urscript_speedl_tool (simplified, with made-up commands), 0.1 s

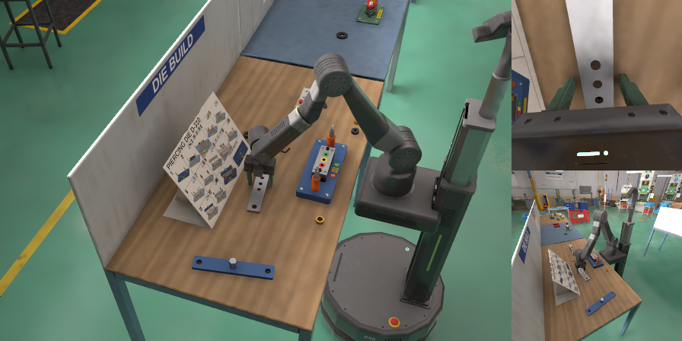R -5 1478 1366, 0 100 0, 98 0 -21, 68. Base. Camera 1493, -1 72 70, 100 2 0

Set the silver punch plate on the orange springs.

speedl(in_tool([0.002, -0.003, -0.003, 0.00, 0.00, 0.00]), a=5)
rq_move(190)
set_base([0.000, 0.000, 0.00])
